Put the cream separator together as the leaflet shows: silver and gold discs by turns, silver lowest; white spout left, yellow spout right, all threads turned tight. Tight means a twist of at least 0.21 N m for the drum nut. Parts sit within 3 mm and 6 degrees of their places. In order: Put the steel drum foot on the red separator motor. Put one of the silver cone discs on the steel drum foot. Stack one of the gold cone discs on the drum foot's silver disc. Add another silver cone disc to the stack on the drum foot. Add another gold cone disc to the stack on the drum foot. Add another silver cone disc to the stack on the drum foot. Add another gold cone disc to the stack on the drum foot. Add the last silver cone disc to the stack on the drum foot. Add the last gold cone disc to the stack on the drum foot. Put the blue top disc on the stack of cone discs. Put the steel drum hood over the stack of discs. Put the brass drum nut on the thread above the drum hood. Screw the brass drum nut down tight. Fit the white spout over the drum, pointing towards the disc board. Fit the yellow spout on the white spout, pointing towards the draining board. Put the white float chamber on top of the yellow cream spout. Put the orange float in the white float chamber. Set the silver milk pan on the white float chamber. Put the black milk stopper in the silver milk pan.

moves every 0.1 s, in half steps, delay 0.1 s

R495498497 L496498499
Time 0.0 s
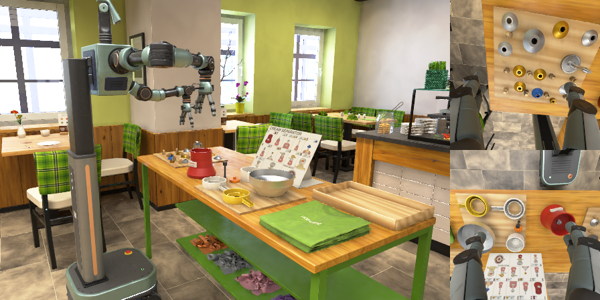C512 R475543677500600500442500581126t500425646i512574647m488574647e434479609 L432582851500600500558500419126t500575645i512426647m488426647e367526805

hold
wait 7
L496496501t500499500i500501500m500501500
L492488502t500491500i500509500m500509500
Re502502500 L483480506t500488500i500512500m500512500
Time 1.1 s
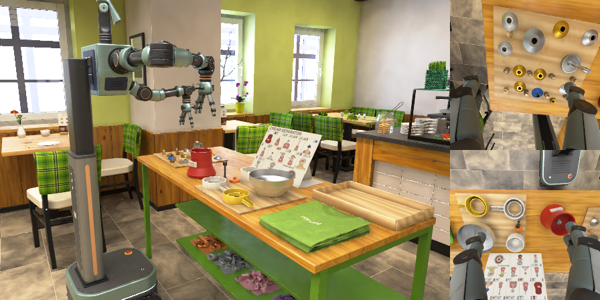C512 R475543677500600500442500581126t500425646i512574647m488574647e434477609 L432582851500600500558500419126t500574646i512427647m488427647e366527805

L458480514t500489500i500511500m500511500
R493496497 L433484522t500492500i500511500m500511500
L413494531t500494500i500511500m500511500
L399504534t500494500i500511500m500511500
L394512537t500494500i500511500m500511500
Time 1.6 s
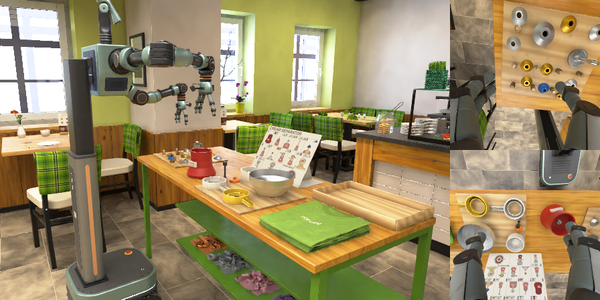C512 R475543677499600500442500581126t500425646i512574647m488574647e434478609 L417579856500600500558500419095t500558646i512446647m488446647e354537808

L396516537t500493499i500511495m500511495
L400520536t500492499i500511491m500511491
L401522533t500492500i500513485m500513485
L401522533t500491496i500511488m500511488
L399520534t500491492i500511493m500511493
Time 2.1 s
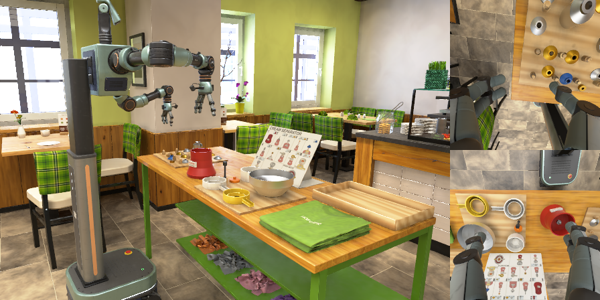C512 R475543677499600500442500581126t500425646i512574647m488574647e434478609 L391584866500600500558500419063t500547645i512467635m488467635e330543815

L407518532t500491489i500510498m500510498
L420516527t500488488i500505500m500505500
L443512519t500490492i500505500m500505500
L463508511t500492496
L484502504t500494499
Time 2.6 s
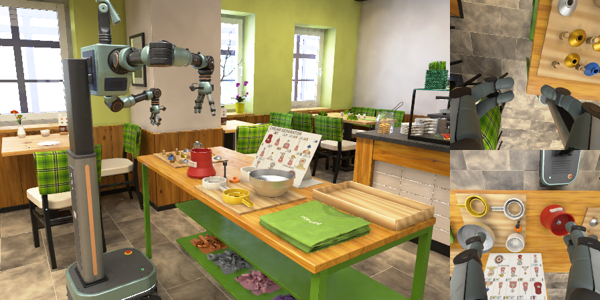C512 R474542677500600500442500581126t500425646i512574647m488574647e434478609 L372588873500600500558500419035t500530630i512477631m488477631e313542819

Lt500495500
Lt500496499
Lt500494498i500503499m500503499
Lt500499499i500501499m500501499
Lt500497499i500503499m500503499
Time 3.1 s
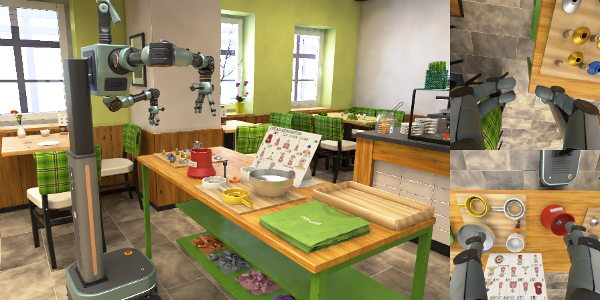C512 R475542677500600500442500581126t500425646i512574647m488574647e434478609 L371588873500600500558500419024t500522628i512480630m488480630e313542819

L496498499t500501501i500499500m500499500
hold
Lt500501501i500498501m500498501
L498498499
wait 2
B500501498
B498503491
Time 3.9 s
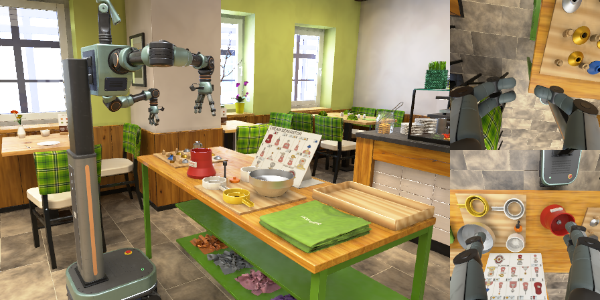C512 R475542677500600500442500581126t500425646i512574647m488574647e434478609 L370588873500600500558500419026t500522629i512479631m488479631e313542820

B497506480
B495509469
B494512459
B492515449
B491517441
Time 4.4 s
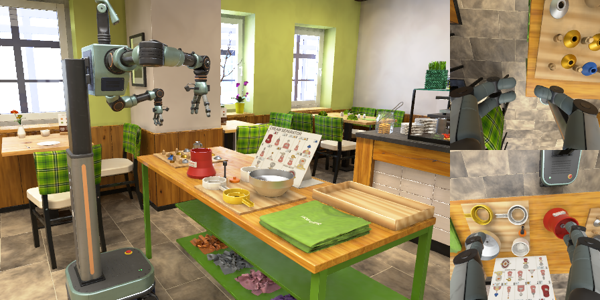C512 R467543665499600500450500587126t500425646i512574647m488574647e416478600 L383588870500600500550500413026t500522629i512479631m488479631e321542824

B490519433
B489521428
B489523423
B488524419
B488525416
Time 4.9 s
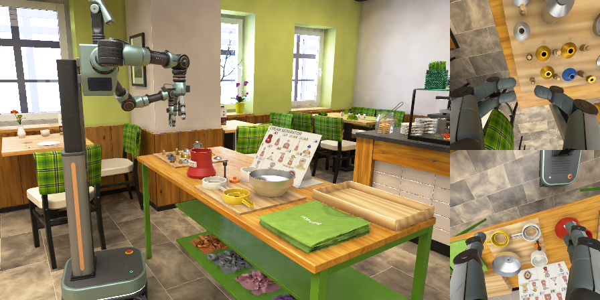C512 R438543636499600500477500597126t500425646i512574647m488574647e374478588 L415588857500600500523500403026t500522629i512479631m488479631e341542829

B488525417
B488525418
B488524420
B489522424
B490520430
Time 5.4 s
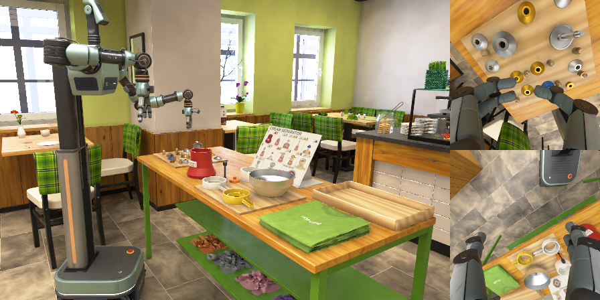C512 R400542616500600500506500600126t500425646i512574647m488574647e326478589 L443588834500600500494500400026t500522629i512479631m488479631e365542829

B491519436
B491517442
B493514453
B494511463
B496508472
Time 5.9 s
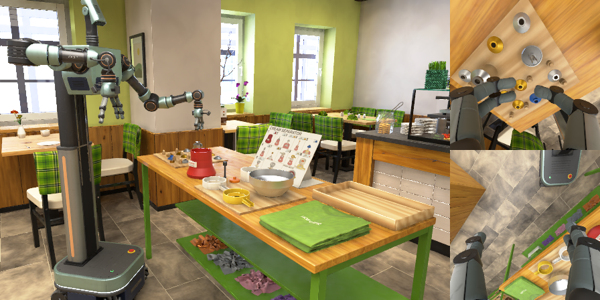C512 R375542610500600500524500597126t500425646i512574647m488574647e295478597 L457588816500600500476500403026t500522629i512479631m488479631e380542825

B497505482
hold
hold
hold
hold
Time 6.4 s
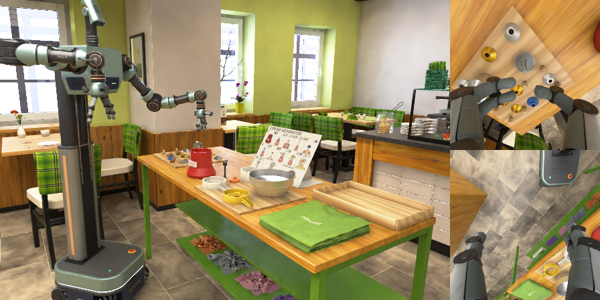C512 R369543609499600500528500596126t500425646i512574647m488574647e290478599 L460588811500600500471500404026t500522629i512479631m488479631e382542824

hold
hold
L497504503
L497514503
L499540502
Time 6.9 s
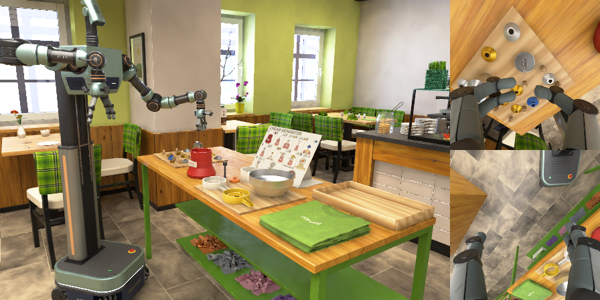C512 R369542609499600500528500596126t500425646i512574647m488574647e290478599 L459589812500600500471500404026t500522629i512479631m488479631e381543824

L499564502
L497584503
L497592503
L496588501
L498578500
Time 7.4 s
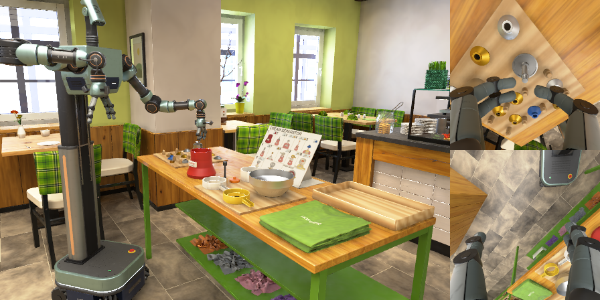C512 R369542609499600500528500596126t500425646i512574647m488574647e290478599 L459609812499600500471500404026t500522629i512479631m488479631e380546818

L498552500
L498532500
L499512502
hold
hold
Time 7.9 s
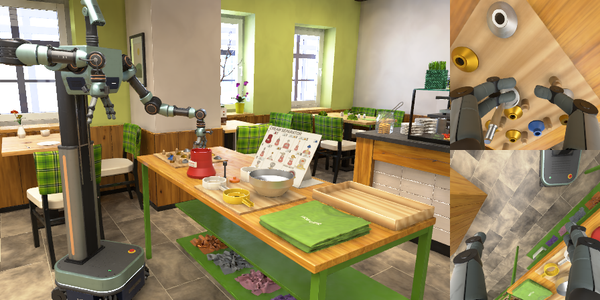C512 R369542609499600500528500596126t500425646i512574647m488574647e290478599 L459619812500600500471500404026t500522629i512479631m488479631e381547816

L498498500
hold
hold
L499486504
L500474510
L505468540
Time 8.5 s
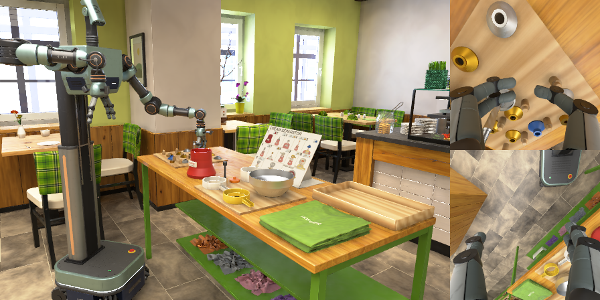C512 R369543609499600500528500596126t500425646i512574647m488574647e290478599 L459617812500600500471500404026t500522629i512479631m488479631e380546817

L506470568
L484480580
L455494572
L429510549
L425520522
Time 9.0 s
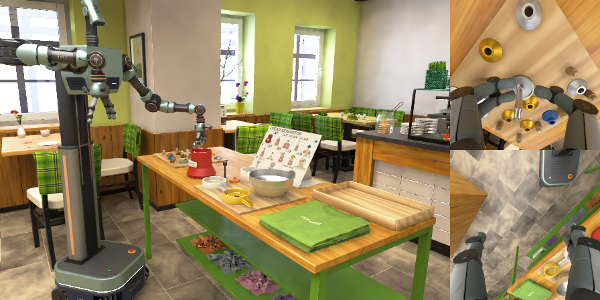C512 R369542609499600500528500596126t500425646i512574647m488574647e290478599 L453614829500600500471500404026t500522629i512479631m488479631e374543831

L446528506
L478528501
L498518499
hold
hold
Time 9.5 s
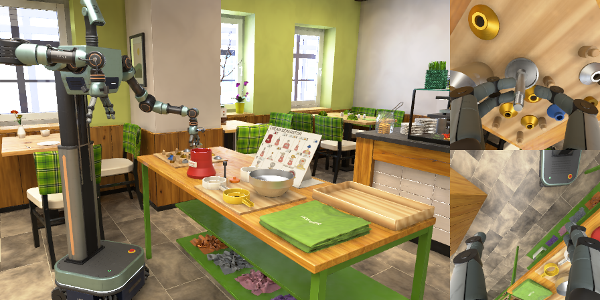C512 R369543609499600500528500596126t500425646i512574647m488574647e290478599 L446619830500600500471500404026t500522629i512479631m488479631e368544834

hold
hold
hold
hold
hold
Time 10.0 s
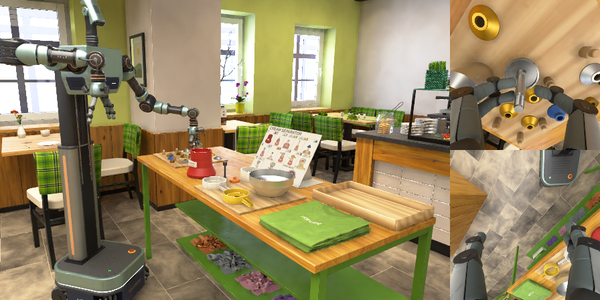C512 R369542609500600500528500596126t500425646i512574647m488574647e290478599 L446619830500600500471500404026t500522629i512479631m488479631e368544834

hold
L497498505
L496498509
L494498512
L496500509
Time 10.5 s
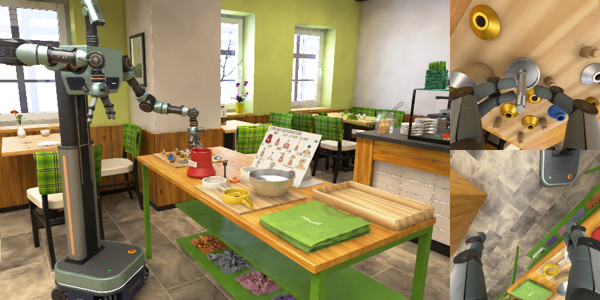C512 R369542609499600500528500596126t500425646i512574647m488574647e290478599 L446619831500600500471500404026t500522629i512479631m488479631e368544835

L497500505
hold
hold
L497500503t500494500i500505500m500505500
L496502507
Li500505500m500505500
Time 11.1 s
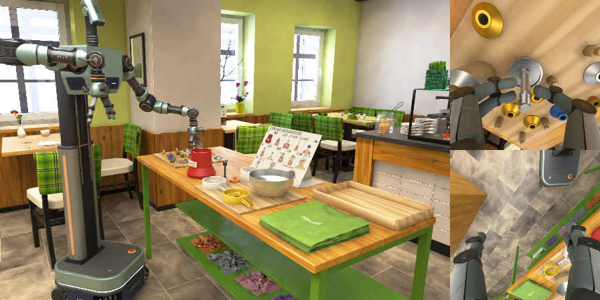C512 R369542609499600500528500596126t500425646i512574647m488574647e290478599 L445620832500600500471500404019t500518629i512482631m488482631e367544835

L497500503t500501500i500505500m500505500
Lt500503500i500505500m500505500
Li500505500m500505500
Li500505500m500505500
Li500505500m500505500
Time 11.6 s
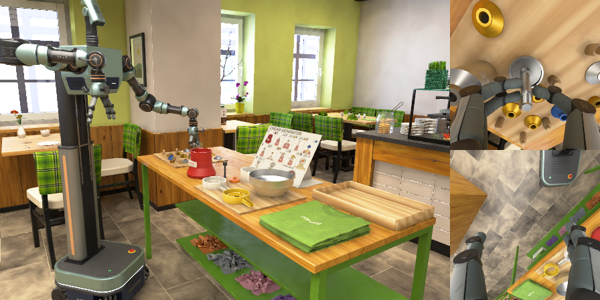C512 R369542609499600500528500596126t500425646i512574647m488574647e290478599 L445620833500600500471500404014t500520630i512489631m488489631e367544835

Li500505500m500505500
Li500500499m500505500
Lt500496499i500501499m500501499
L498496500t500493497i500503497m500502497
L498494500t500492498i500505498m500502498
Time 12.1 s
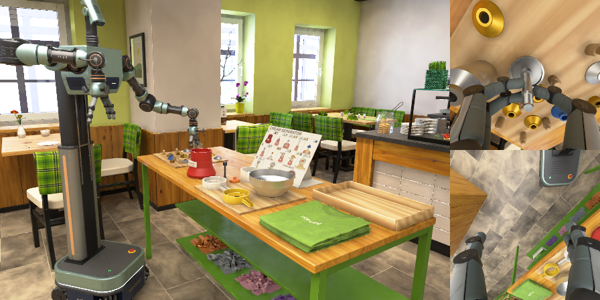C512 R369542609499600500528500596126t500425646i512574647m488574647e290478599 L445620833500600500471500404007t500517629i512491631m488495629e367544835

L498490500t500495498
L498478500t500495498i500506497m500502499
L498466499t500494497i500508496m500503499
L501442487i500508495m500504498
L505426468t500493496i500509495
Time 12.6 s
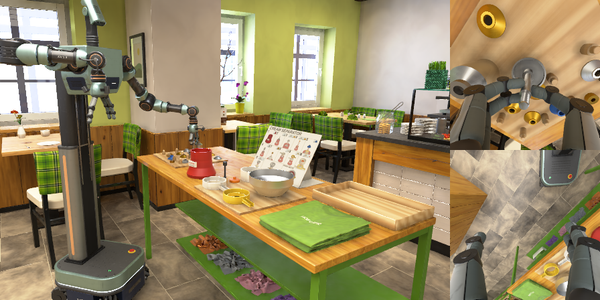C512 R369542609499600500528500596126t500425646i512574647m488574647e290478599 L445613832500600500472500404005t500516629i512492631m488495629e367542838

L512430438t500492495i500509494m500504497
L516448410i500510494
L519460395t500490496i500511494m500505498
L520462391
L520462391
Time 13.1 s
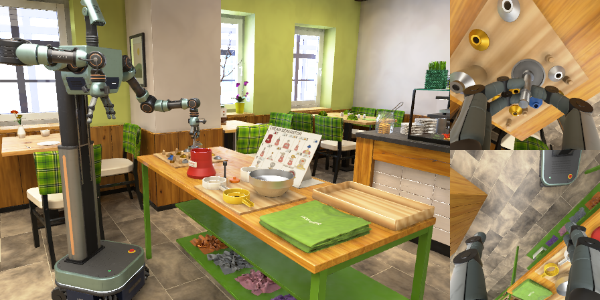C512 R369542609499600500528500596126t500425646i512574647m488574647e290478599 L450600809500600500472500404004t500515630i512491632m488497629e372547826

L518460393t500491495i500513492
L518460393
L517462395
L519462395i500513491m500502499
L518462393
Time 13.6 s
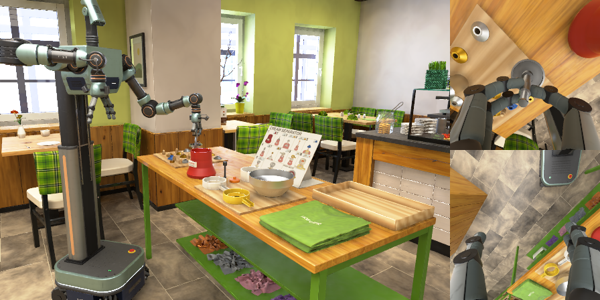C512 R369542609499600500528500596126t500425646i512574647m488574647e290478599 L456589778500600500472500404003t500515630i512491632m488498629e380551800

L517462395497500497500
L517462395496500493500
L518462393
L519464395
L520474391500500502500i500514490m500501500
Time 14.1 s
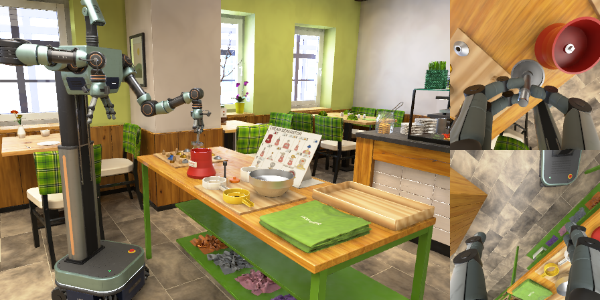C512 R369542609499600500528500596126t500425646i512574647m488574647e290478599 L461581750503600499472500404003t500515630i512491632m488498629e386546776

L520486393501500506500
L520498399
L517506414
L510510436
L505504462
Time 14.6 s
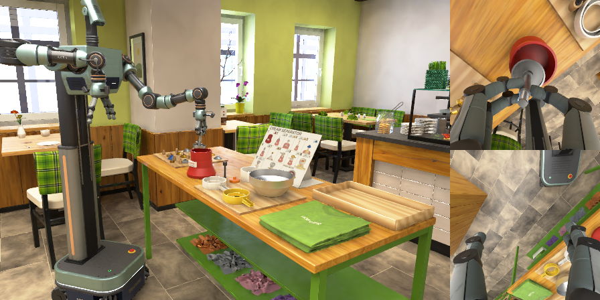C512 R369543609499600500528500596126t500425646i512574647m488574647e290478599 L465582728500600500472500404003t500515630i512491632m488498629e392534760

L501500485
hold
Lm500500501
hold
hold
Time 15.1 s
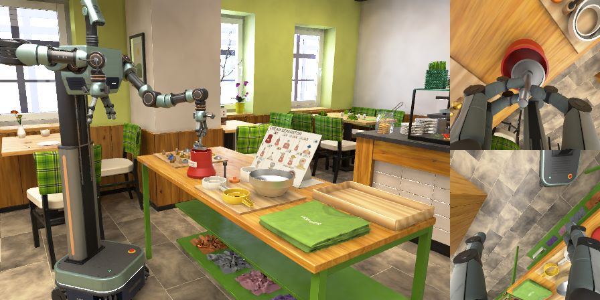C512 R369542609499600500528500596126t500425646i512574647m488574647e290478599 L466582726500600500472500404003t500515630i512491632m488498629e393532759

L497496503501500498500
L497498503504500493500
L494500501509500486500
L494506501510500481500
L495520503507500486500
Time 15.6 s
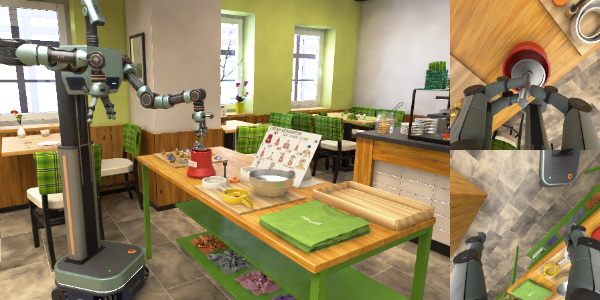C512 R369543609499600500528500596126t500425646i512574647m488574647e290478599 L465583726509599505472507404003t500515630i512491632m488497629e388535756

L497534503
L499532504
L499522504
L499508504
hold
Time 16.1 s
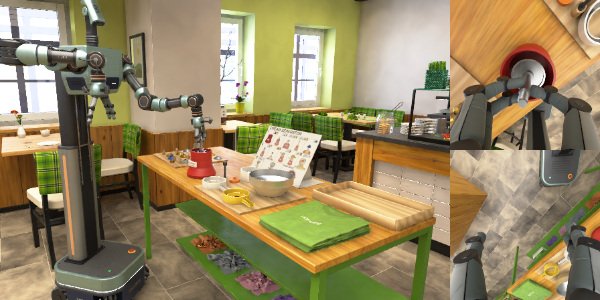C512 R369543609499600500528500596126t500425646i512574647m488574647e290478599 L465590726511599506472509404003t500515630i512491632m488497629e387537757

Li500514489m500499502
hold
hold
hold
L499498502500508500500
L499502502500524500500
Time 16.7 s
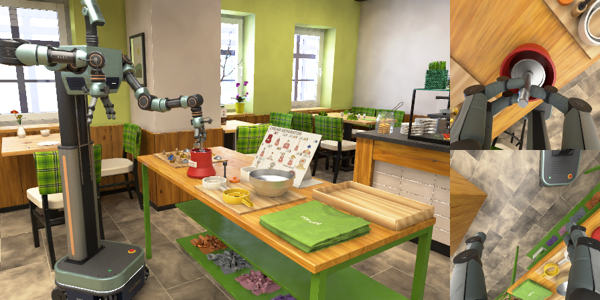C512 R369543609499600500528500596126t500425646i512574647m488574647e290478599 L465590726511599506472509405003t500515630i512491632m488497630e386537757

L499504502500536500500
L499504502500542500500
L497502505500542500500
L497500505500540500500
L499500502500540500500
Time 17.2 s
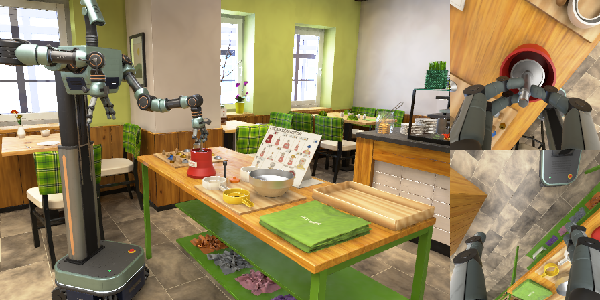C512 R369543609499600500528500596126t500425646i512574647m488574647e290478599 L465591726513599502439510421003t500515630i512491632m488497630e385539758

L499500502500540500500
L499500502500540500500
L499498502498540500500
L499496502498540500500
L499496504500540500500
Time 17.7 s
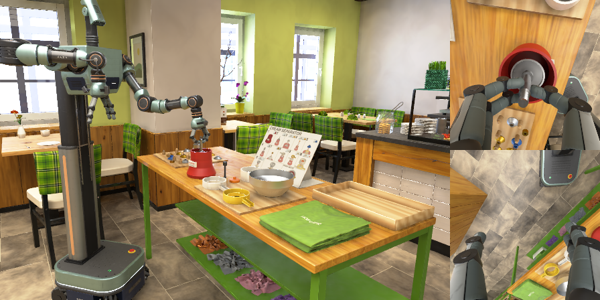C512 R369543609499600500528500596126t500425646i512574647m488574647e290478599 L466592726513599497415509448003t500515630i512491632m488497630e385540760

L499498502500540500500
L499500502500540500500i500516488m500498503
L497496503500490500500
hold
hold
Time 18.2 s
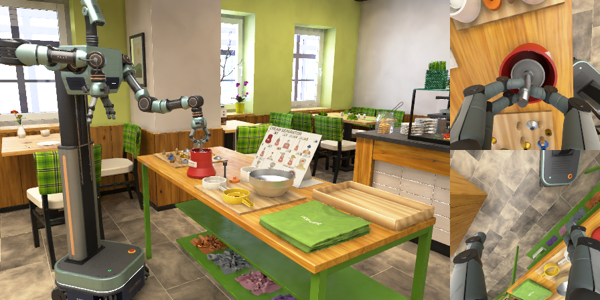C512 R369543609499600500528500596126t500425646i512574647m488574647e290478599 L466592726512599496410510457002t500514630i512491632m488498630e385540760

hold
hold
L499498502500498500500
L499502502500494500500
L499506502500492500500
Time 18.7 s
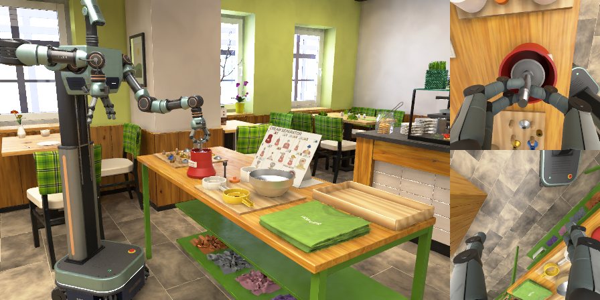C512 R369543609499600500528500596126t500425646i512574647m488574647e290478599 L466592726512599497411510455002t500514630i512491632m488498630e385540760

L499508502500490500500
L499506502500490498500
L499502502498492499500
L497500503
hold
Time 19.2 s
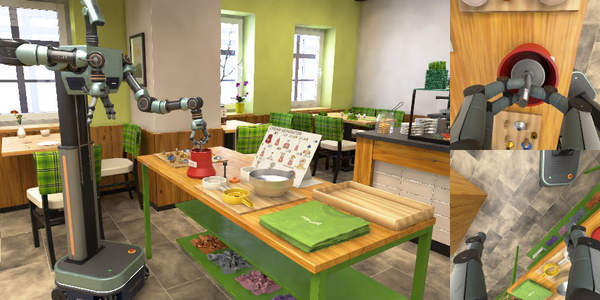C512 R369542609499600500528500596126t500425646i512574647m488574647e290478599 L466594726513599497415510449002t500514630i512491632m488498630e385540760

hold
L499502502t500493497i500512492m500499502
L499502502500498500500t500498499i500504498m500500501
L497498503t500501500i500499500m500499500
L497494503500500502500t500502500i500498500m500497500
L499482502500502502500t500503500i500497500m500496500
L499466504500502500500t500504499i500497499m500495500
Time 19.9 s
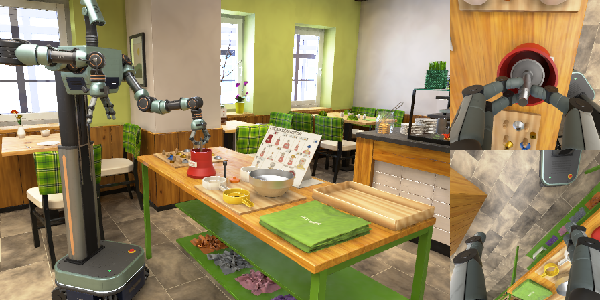C512 R369543609499600500528500596126t500425646i512574647m488574647e290478599 L465594726512599497415509449006t500516630i512488633m488497630e385540760

L497438507500504498500t500511500i500489498m500485500
L494420518500510500500t500508500i500491498m500482500
L486432553502516501500t500502500i500494499m500487501
L478466589503522503500t500498500m500494501
L472494609503524503500
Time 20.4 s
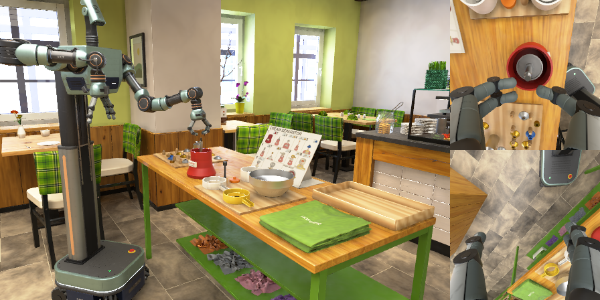C512 R369543608499600500528500596126t500425646i512574647m488574647e290478599 L464579733512599497411510456028t500524630i512479630m488479630e384543764

L472508616502522501500t500498500
L472522616503522503500
L471528614501522504500
L472530609501522504500
L470530610502522501500
